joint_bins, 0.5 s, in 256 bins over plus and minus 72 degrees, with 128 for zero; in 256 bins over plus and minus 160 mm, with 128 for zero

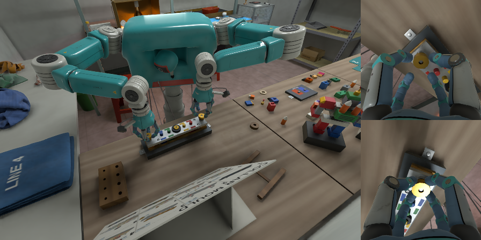R joints 84 45 -77 104 88 -83 -101, 444 -130 86, 1 1 -100, -100 6 -1, 22, tips 0 -17 123, 18 0 122, 0 19 123, -18 0 122. L joints 91 45 -82 120 -88 80 115, 358 105 109, 0 0 -100, 93 38 0, 40, tips 0 27 123, 26 0 123, 0 -26 123, -26 0 123. Torso joints 383. Base. Camera 896 -35 576, -73 6 -68, 11 99 -3

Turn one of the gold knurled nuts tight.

128 128 128 128 128 128 128 16 128 128 128 128 128 128 128 128 128 128 128 128 125 126 125 128 122 126 130 81 128 128 129 129 128 129 128 127 129 127 128 129 128 128 128 128
